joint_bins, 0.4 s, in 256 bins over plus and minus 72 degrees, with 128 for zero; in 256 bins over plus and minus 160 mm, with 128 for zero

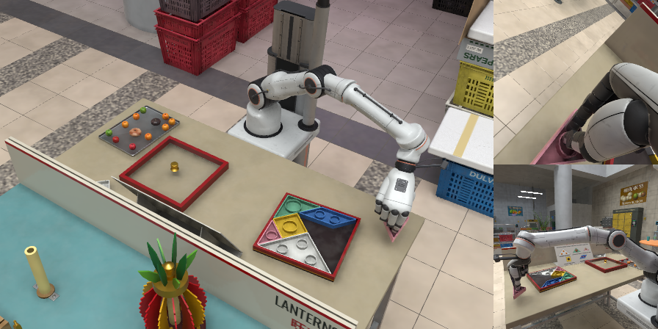R joints -73 49 46 -57 80 46, 395 726 69, 0 0 -100, 98 22 0, 0, tips 21 58 176, 23 75 178, 9 64 89, -14 60 80, -31 59 72. Torso joints 342. Base. Camera 1650 963 1348, -63 -41 -66, -56 83 2

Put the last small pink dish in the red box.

136 107 163 147 90 116 1 128 128 128 128 128 128 128 128 128 128 128 128 128 128 128 128 128 128 128
